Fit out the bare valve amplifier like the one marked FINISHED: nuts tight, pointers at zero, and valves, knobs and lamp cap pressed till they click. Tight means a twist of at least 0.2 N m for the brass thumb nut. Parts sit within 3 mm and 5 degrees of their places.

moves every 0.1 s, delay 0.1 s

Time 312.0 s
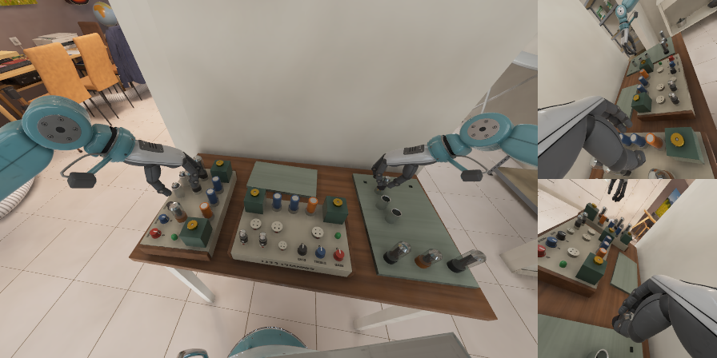C547 R582599343500600500412500547011t516532624i521556625m504561625e629540268 L445584326500600500415500447044t515483624i521423625m504423625e378558265 E494547

R473492486500481500500
R473492487500481500500
R473492487499481500500
R473492487499481500500
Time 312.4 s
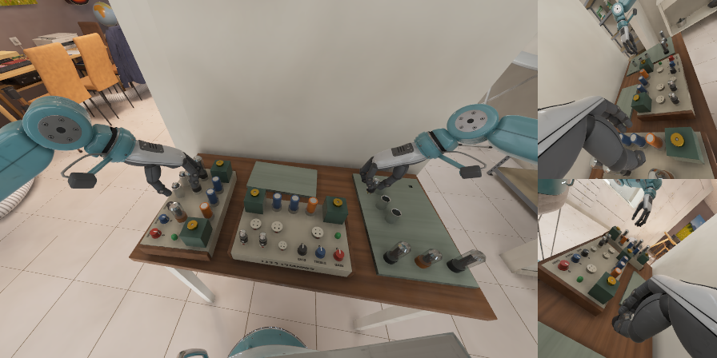C547 R572596338501600501403500524011t516532624i521556625m504561625e628539271 L445584326500600500415500447044t515483624i521423625m504423625e378558265 E494547

R473492487500481500500
R473492486500481500500
R473494486499481500500e490495517
R473496487499481500500e490495516
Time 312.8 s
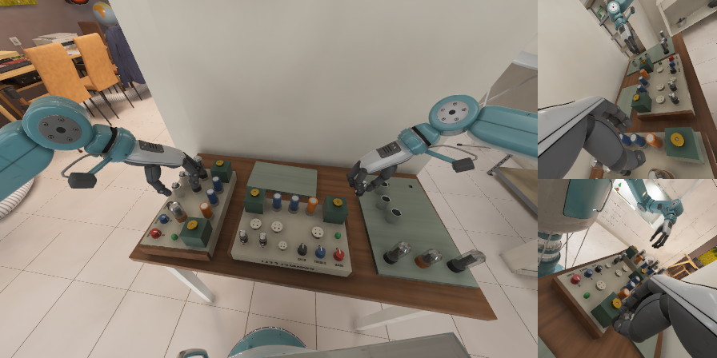C547 R561593332501600501400501496011t516532624i521556625m504561625e625539277 L445584326499600500415500447044t515483624i521423625m504423625e378558265 E494547

R473497487500481500500e488497518
R473499486500481501500e488498517
R473501486499482501500
R473502487500482500500
